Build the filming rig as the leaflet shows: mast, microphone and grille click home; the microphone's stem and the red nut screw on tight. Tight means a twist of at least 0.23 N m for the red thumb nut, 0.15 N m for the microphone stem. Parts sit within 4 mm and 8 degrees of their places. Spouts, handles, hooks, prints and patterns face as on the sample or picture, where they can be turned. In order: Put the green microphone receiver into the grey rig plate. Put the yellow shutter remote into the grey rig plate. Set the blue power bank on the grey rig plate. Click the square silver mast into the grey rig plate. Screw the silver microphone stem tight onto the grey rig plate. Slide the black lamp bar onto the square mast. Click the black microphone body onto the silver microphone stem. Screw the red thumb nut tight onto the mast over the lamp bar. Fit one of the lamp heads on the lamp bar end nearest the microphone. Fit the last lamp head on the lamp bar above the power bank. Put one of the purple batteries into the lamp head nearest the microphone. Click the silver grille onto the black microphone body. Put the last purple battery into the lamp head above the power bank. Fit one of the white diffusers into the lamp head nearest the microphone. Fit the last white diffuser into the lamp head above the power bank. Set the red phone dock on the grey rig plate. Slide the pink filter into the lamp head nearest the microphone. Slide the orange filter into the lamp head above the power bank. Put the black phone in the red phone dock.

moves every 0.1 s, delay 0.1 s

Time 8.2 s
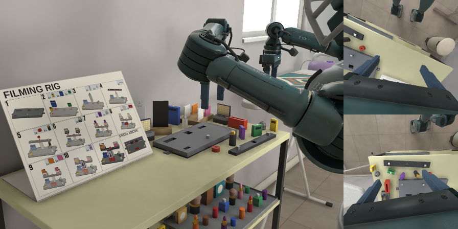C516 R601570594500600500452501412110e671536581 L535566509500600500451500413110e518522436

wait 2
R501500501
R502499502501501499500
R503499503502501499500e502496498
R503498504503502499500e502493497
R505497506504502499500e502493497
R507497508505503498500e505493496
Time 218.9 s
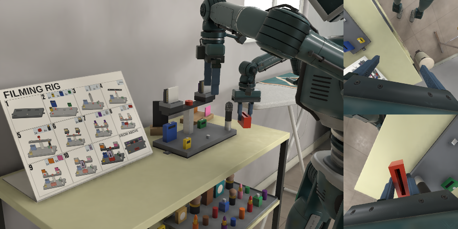C516 R580610606500600500400500495031e646529632 L531553500500600500506500400110e557509430

R477501476499519500500
R472501481500519500500
R469501486500520500500
R468501490500520500500
R467501493500519500500
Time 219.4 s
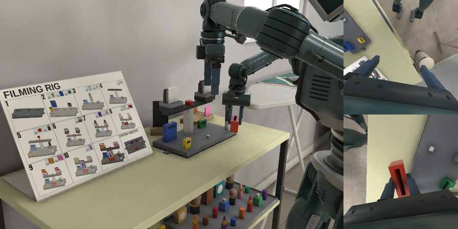C516 R566611597500600500405500530031e626535637 L531553500500600500506500400110e557509430

R467500494500519500500
R466500493500519500500
R464501492500518501500
R462502493500516501500
R468505494500512500500
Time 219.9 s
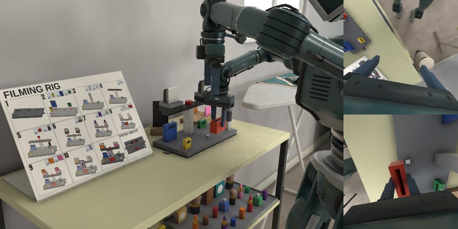C516 R547612594500600500419500559031e608541636 L531553500500600500506500400110e557509430

R477507496500508500500
R489505498
hold
hold
hold
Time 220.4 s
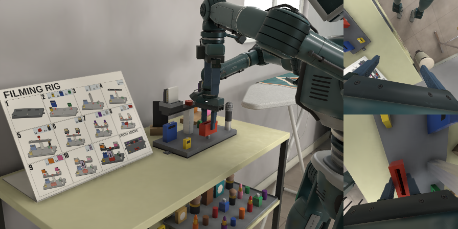C516 R541613592500600500424500565031e601544635 L531553500500600500506500400110e557509430

hold
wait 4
R500502500501500500500
R501505500
R501509500
R500511500
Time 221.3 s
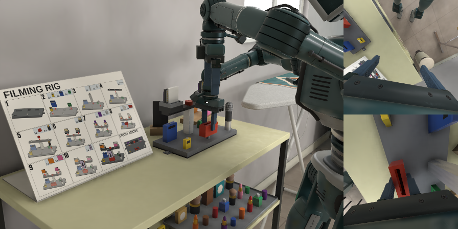C516 R542615592500600501424499565031e601544635 L531553500500600500506500400110e557509430

R500511500
R500511500
hold
hold
hold
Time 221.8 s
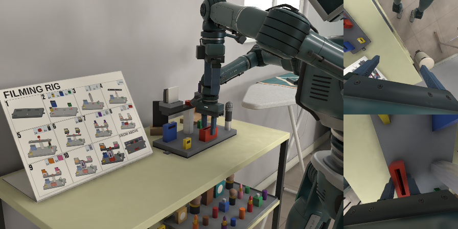C516 R541619592500600501424499565031e600545635 L531553500500600500506500400110e557509430

R500502500500500500510
hold
R500501500
hold
R500494500
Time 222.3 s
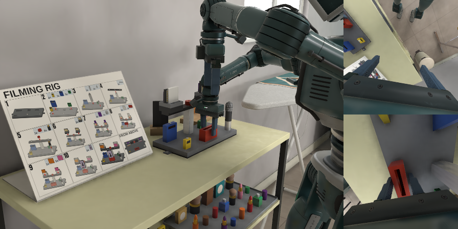C516 R541620592500600501424499565041e600545635 L531553500500600500506500400110e557509430

R500484500
R500471500500502500500
R501460501500505500500
R505453506500508501500
R510450512501511502500
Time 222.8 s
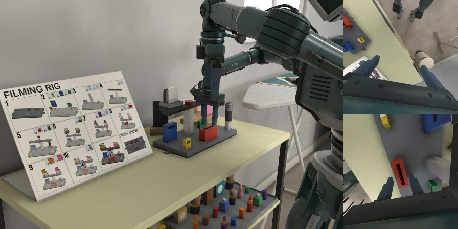C516 R542604593499600501428499569041e604542636 L531553500500600500506500400110e557509430

R518456520501515503533
R526467528501518503500e544491504
R532479535501519503500e552494501
R534488539501519503500e559496497
R534493540501519504500e559496492
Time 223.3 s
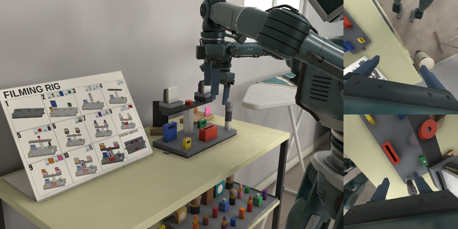C516 R556588608493600504453494588073e628537637 L531553500500600500506500400110e557509430

R533496542501519504500
R528496545500519504500
R520496549500519504500
R510495552500519504500e521501492
R499495554500519504500e506502498
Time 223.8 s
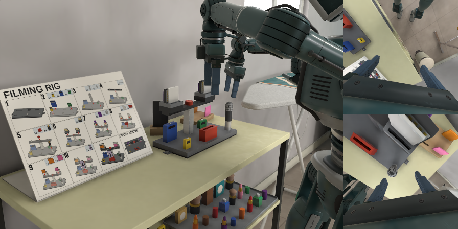C516 R568586630488599506483492598074e648536631 L531553500500600500506500400110e557509430

R489496553500519505500e493502503
R481496551500519505500e484503507
R477499550499519505500e477503509
R476503549499519505500e474502509
R478514545499519505500e477501507
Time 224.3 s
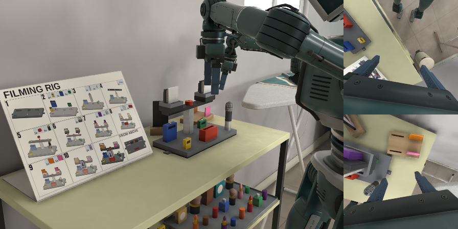C516 R559585659482598509521495598074e641537634 L531553500500600500506500400110e557509430

R481527538499519506500e480504506
R486539529500517505500
R490547519500514504500
R494546510500510503500
R497536504500507503500
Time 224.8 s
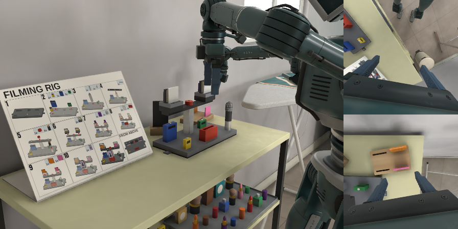C516 R552604673477597513548500588074e633538636 L531553500500600500506500400110e557509430

R499522501
R500509500500501501500
R499502499
hold
hold
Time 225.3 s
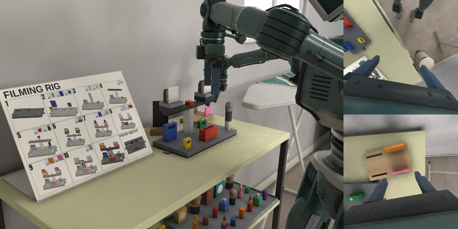C516 R552610673476596514550500586074e632538636 L531553500500600500506500400110e557509430

hold
R498509501
R496518503
R494523504
R495521503
R497513502
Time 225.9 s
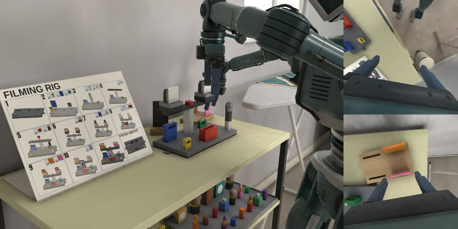C516 R550617674476596513550501586074e627539637 L531553500500600500506500400110e557509430

R499504501
hold
R500500500500500500482
R500500500
hold
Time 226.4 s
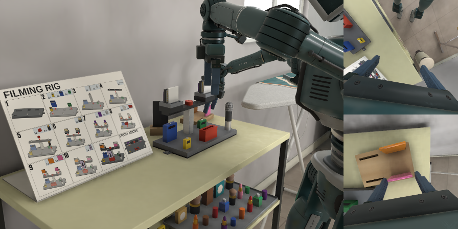C516 R549619674476596513550501586064e626539637 L531553500500600500506500400110e557509430

hold
R500498500
R500491500
R500481500
R500468499500501500500e511500499
